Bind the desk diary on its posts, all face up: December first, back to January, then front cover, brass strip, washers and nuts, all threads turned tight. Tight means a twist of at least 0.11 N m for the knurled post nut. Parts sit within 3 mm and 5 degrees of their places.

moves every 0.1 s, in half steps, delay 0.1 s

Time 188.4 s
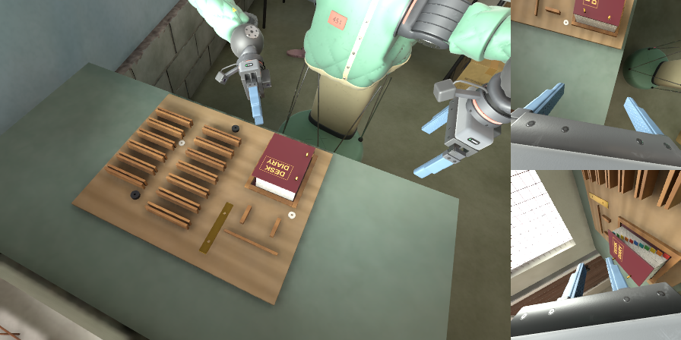C558 R502636367511534406518592535037e420571508 L586620332478597510542500591110e718593349

R477484466516530482500
R476488463516528482500
R476494460516528482500
R476498458517530480500
R479500457519530482500e544460438
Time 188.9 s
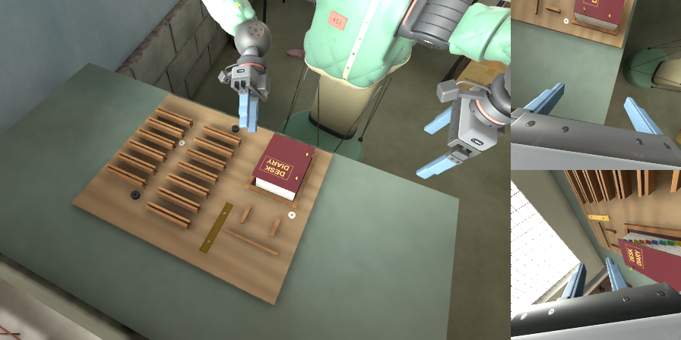C558 R496634356493547412543581540037e430556498 L586620332478597510542500591110e719594350

R479500457517528483500e546462439
R478500459516528482500e543468442
R476502460516530482500e540478442
R476502458516530482500e540482439
R479502457516528482500e522508439
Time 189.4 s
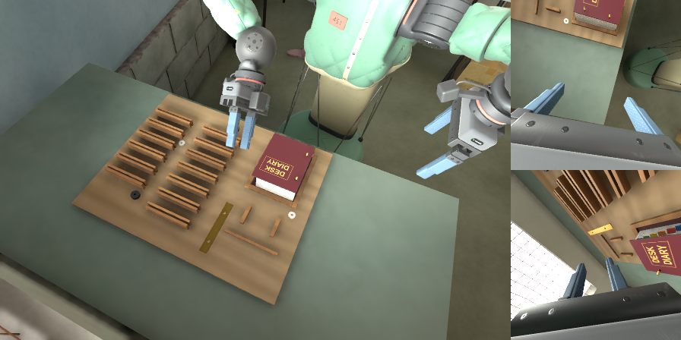C558 R490635344480563425566565537037e441546485 L586620332478597510542500591110e719594350

R479500457516528482500e505532440 L500496503
R478502459517530480500e508534440
R479500460516530482500e519520439
R482498460516528482500e523516438
R482498460516528482500e521522436
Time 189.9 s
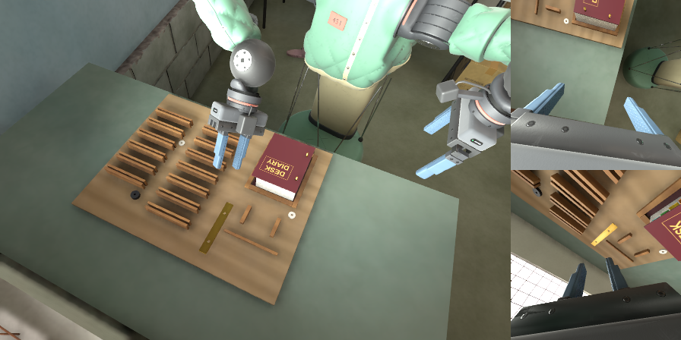C558 R485636332474577442584547525037e445549472 L586620332478597510542500591110e719594350

R480502459516530482500e521528433
R480502459516530482500e521532433
R480500459516528482500e523534435
R482500460516528482500e523538435
R483502461516528482500e524542433
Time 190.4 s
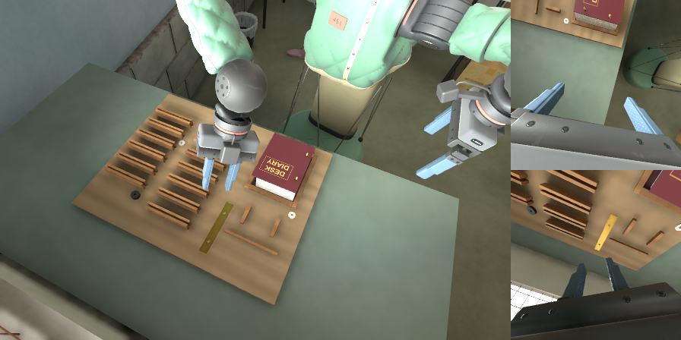C558 R480637320476589461595529507037e451554459 L586620332478597510542500591110e719594350

R487508467516528482500e523544435
R488516471515528483500e521548436
R489526477516530482500e520554438
R492538485516530482500e519556442
R495546490514528481500e515558447
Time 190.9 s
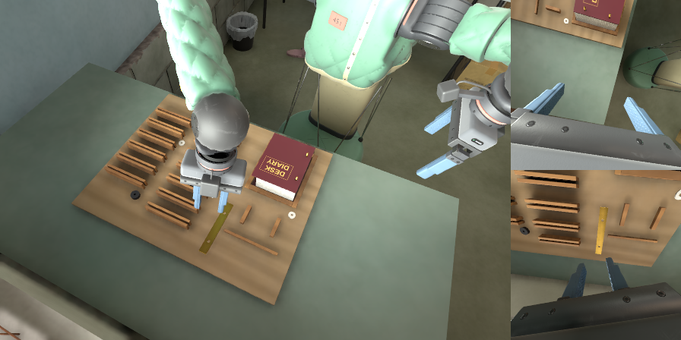C558 R476643311485597483598511481037e456565443 L586620332478597510542500591110e719594350

R500556497516528482500e514562448
R500562503515528483500e510564453
R503562505513526485500e507564458
R503550505511520488500e506556466
R503534505508514491500e508544470
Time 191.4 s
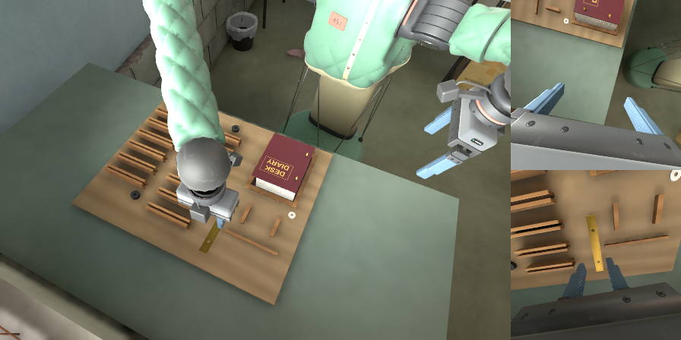C558 R477658310497600497592502461037e457575436 L586620332478597510542500591110e719594350

R499516504e508532475
R499508504e507524483
R499504504e509518484
Re509516484
hold
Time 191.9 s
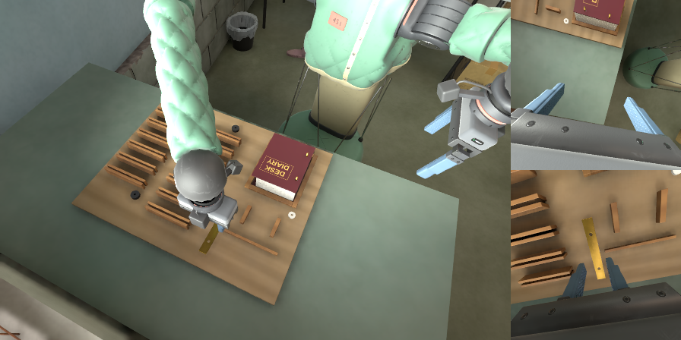C558 R477662311500600500590500457037e457579434 L586620332478597510542500591110e719594350

hold
R498508499
R497522495
R497534492501500498500
R494538492
R497534497
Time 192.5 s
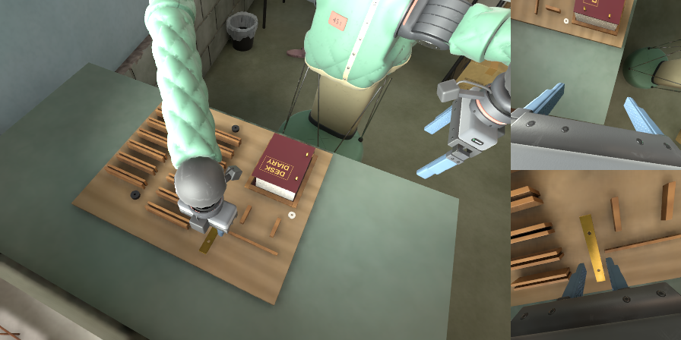C558 R476667309500600500590500457037e457582432 L586620332478597510542500591110e719594350

R499522502e512524481
R500508503
R500502503
hold
R500502503500500500463
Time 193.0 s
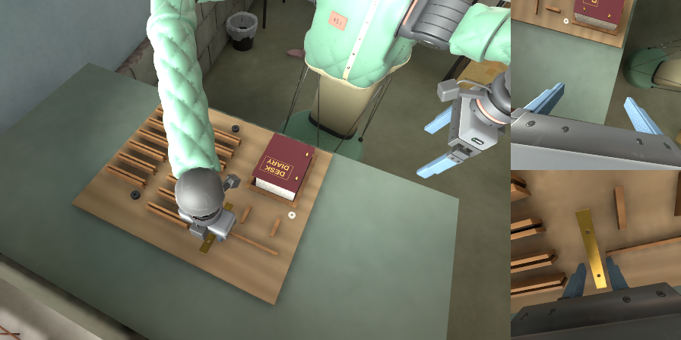C558 R476672308500600500590500457037e457585431 L586620332478597510542500591110e719594350

hold
hold
hold
hold
hold
